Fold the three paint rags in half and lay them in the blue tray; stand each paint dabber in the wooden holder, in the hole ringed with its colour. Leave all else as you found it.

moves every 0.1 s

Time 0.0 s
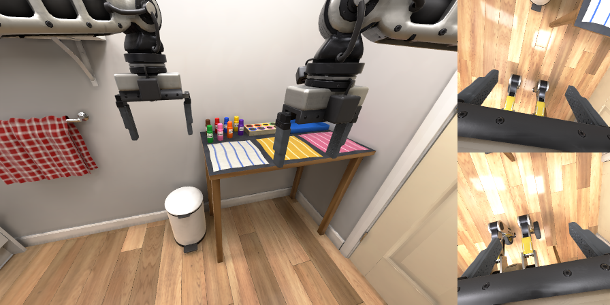C530 R539540315500600500596500527110e605498287 L463536335500600500596500527110e427494274 E485530

hold
E502510
E507535
E512567
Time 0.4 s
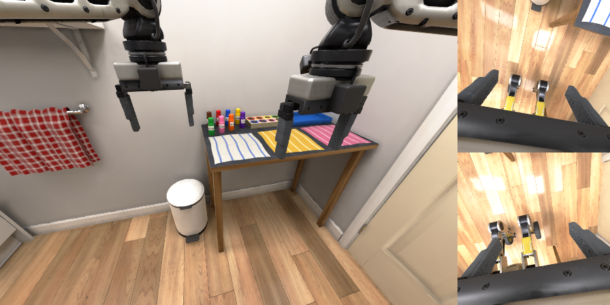C534 R540539314500600500597500526110e605496286 L465535336500600500597500526110e428492275 E486534

E516591
E517595
E514577
hold
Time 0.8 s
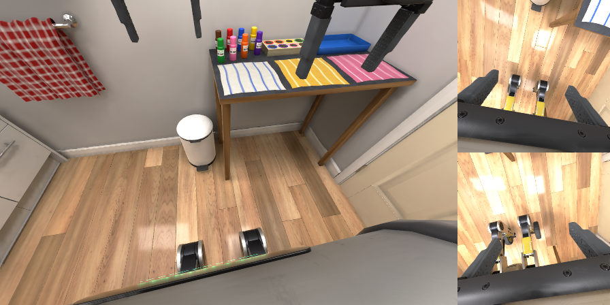C554 R546532315500600500598500519110e609490283 L472528341500600500598500519110e431486284 E489554

hold
hold
hold
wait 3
E495499
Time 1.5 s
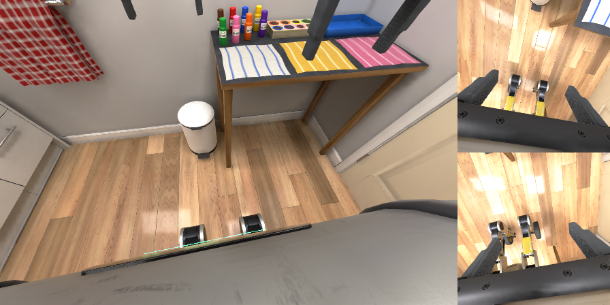C558 R547531316500600500598500518110e609489282 L474527343500600500598500518110e431485286 E490558

E475492
E444480
E410467
E383458
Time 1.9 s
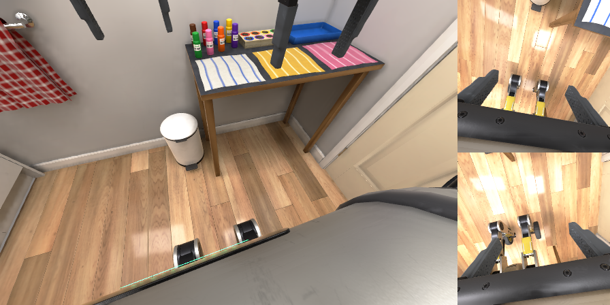C554 R530532322500600500593500536110e598490301 L453528334500600500593500536110e423486270 E479554

E370453
E373454
E392461
E425473
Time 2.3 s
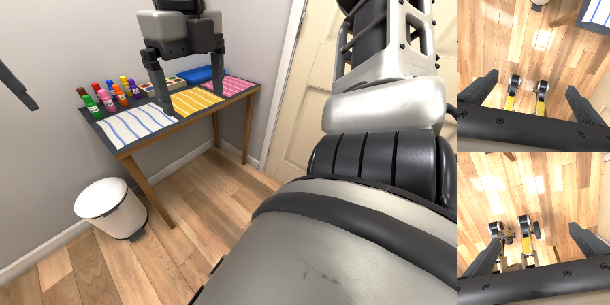C543 R481536321500600500561500579110e550493338 L408532292500600500561500579110e415489222 E448543

hold
hold
hold
hold
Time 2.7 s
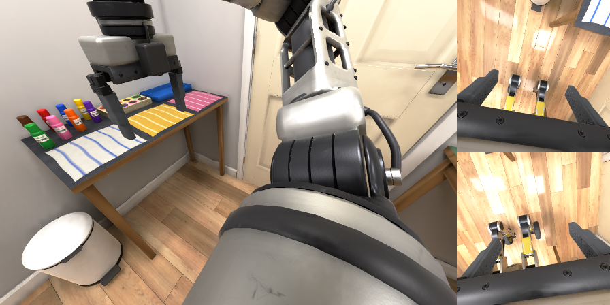C540 R468537317500600500549500587110e534494343 L401533278500600500549500587110e417490209 E440540

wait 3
R500499500 L500499500
R500495500e500495500 L500495500e500495500
R500490500e500489500 L500489500e500489500
R500484500e500484500 L500484500e500484500
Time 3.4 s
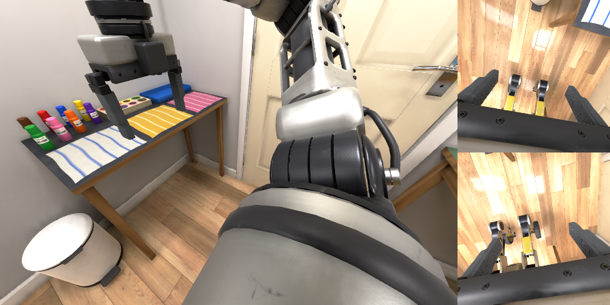C540 R468536317500600500549500587110e534494343 L401532278500600500549500587110e418490209 E440540

R500480500e500481500 L500481500e500481500
R500476500e500478499 L500476500e501479501
R500475500e500478499 L500475500e501478501
R500476500e499479500 L500476500e501478501
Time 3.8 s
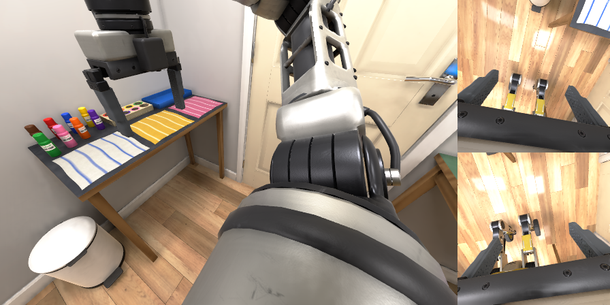C540 R468535317500600500549500587110e534494343 L401531278500600500549500587110e418490209 E440540

R500479500e499479500 L500479500e500479500
R500480500e500479500 L500480500e500479500
R500481500e500480500 L500481500e499480500
R500480500e500480500 L500480500e500480500
